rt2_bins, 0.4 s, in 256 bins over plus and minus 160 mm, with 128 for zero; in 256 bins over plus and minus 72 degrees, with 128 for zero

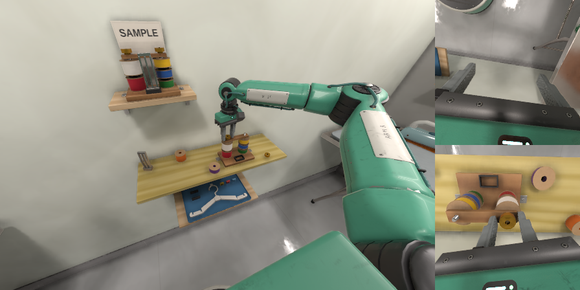R 624 -272 130, -1 0 -100, -20 98 1, 37. L 365 437 175, 0 0 -100, 0 100 0, 110. Base. Head -21 38. Camera 135 -30 510, 73 -29 -62, -36 -93 0

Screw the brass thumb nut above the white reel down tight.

0 128 128 130 128 128 109 204 128 128 128 128 128 128 0 128 128 128 128 128
